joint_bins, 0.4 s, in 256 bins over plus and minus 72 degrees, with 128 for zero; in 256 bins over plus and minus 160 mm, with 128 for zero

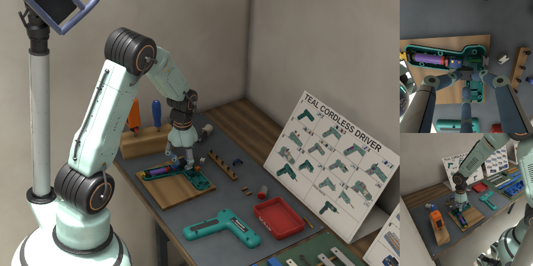R joints -24 17 121 -5 34 61, 356 167 60, 0 1 -100, 84 -54 0, 27, tips 0 -19 147, 16 10 146, -23 13 147. Torso joints 256. Base. Camera -339 -1124 1263, 41 69 -59, 86 -51 0

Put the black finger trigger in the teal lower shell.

126 125 139 126 120 144 22 128 128 128 128 128 128 128 128 128 128 128 128 128
